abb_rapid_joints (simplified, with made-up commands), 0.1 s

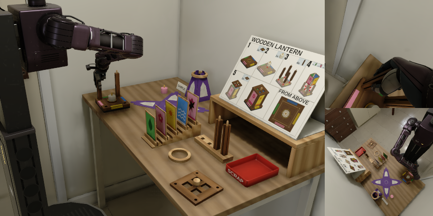R joints 74 -1 -111 92 -126 38 -150, 358 205 897, -1 -4 -100, 18 98 -4, 15, tips 12 23 105, 20 51 106, 5 51 105, -9 34 51, -18 32 46. Torso joints 760. Base. Camera -301 -1254 1512, 53 73 -42, 81 -59 1
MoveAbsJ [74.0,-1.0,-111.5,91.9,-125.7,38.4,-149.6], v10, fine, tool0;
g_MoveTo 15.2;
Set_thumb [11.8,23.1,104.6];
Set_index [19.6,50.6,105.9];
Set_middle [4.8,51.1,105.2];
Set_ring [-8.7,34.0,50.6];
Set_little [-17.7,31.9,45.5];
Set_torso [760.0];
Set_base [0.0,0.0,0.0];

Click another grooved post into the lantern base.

MoveAbsJ [74.4,-1.0,-111.4,91.7,-124.8,38.4,-149.9], v20, fine, tool0;
g_MoveTo 1.6;
Set_thumb [11.8,22.1,104.6];
Set_index [19.6,49.6,105.9];
Set_middle [4.8,50.1,105.3];
Set_ring [-8.8,34.1,50.6];
Set_little [-17.9,32.0,45.4];
Set_base [-0.2,-0.1,0.0];
